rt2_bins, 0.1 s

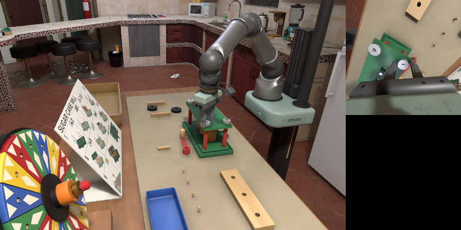R 548 397 154, 0 0 -100, 81 58 0, 37. Base. Camera 854 1173 592, -20 -87 -45, -98 22 1

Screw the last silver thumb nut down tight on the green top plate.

0 128 128 128 128 128 131 183 128 128 128
